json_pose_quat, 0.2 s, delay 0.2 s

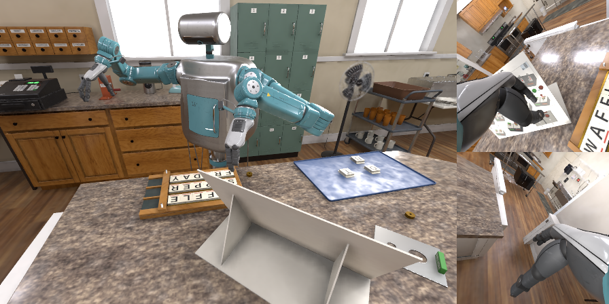R 421 -342 314, 0 0 -100, 100 0 0, 96, tips 15 -12 123, 21 106 124, 4 106 125. L 420 381 209, 0 -1 -100, -94 -35 1, 11, tips 16 -28 124, 16 -65 125, 6 -43 73. Base. Camera 864 675 542, -72 -51 -48, -57 82 -1
{"right": {"position": [0.421, -0.342, 0.314], "rotation": [0.000, 0.707, 0.707, 0.002], "gripper": 0.096, "thumb": [0.015, -0.012, 0.123], "index": [0.021, 0.106, 0.124], "middle": [0.004, 0.106, 0.125]}, "left": {"position": [0.420, 0.381, 0.209], "rotation": [0.006, 0.821, -0.571, 0.001], "gripper": 0.011, "thumb": [0.016, -0.028, 0.124], "index": [0.016, -0.065, 0.125], "middle": [0.006, -0.043, 0.073]}, "base": [0.000, 0.000, 0.000]}

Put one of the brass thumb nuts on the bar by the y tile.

{"right": {"rotation": [0.001, 0.707, 0.707, 0.001]}, "left": {"position": [0.385, 0.468, 0.187], "rotation": [0.002, 0.880, -0.475, 0.001], "gripper": 0.019, "thumb": [0.015, -0.023, 0.124], "index": [0.014, -0.071, 0.126], "middle": [0.006, -0.044, 0.074]}}
